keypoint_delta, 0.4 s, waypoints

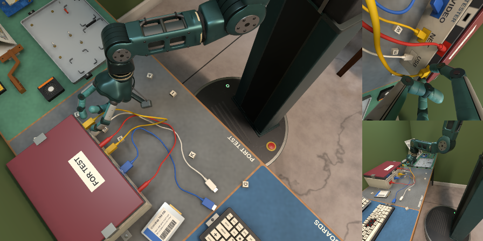R -250 685 257, -59 60 -55, -43 -80 -41, 38, tips 0 29 107, 23 13 152, -22 13 153. Base. Camera 1594, -3 94 35, 100 3 0

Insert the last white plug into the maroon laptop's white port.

R548467502544496462566503453t500500500i500500499m500500500 B500500500
